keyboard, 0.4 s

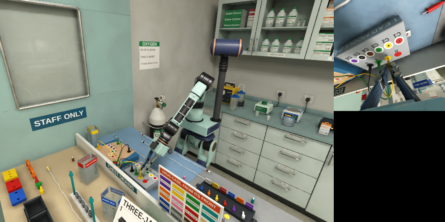R -110 681 842, -55 75 -37, 56 0 -83, 10. Base. Camera 1621, 1 36 93, 100 -3 0

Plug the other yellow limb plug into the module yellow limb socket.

> f8 x10
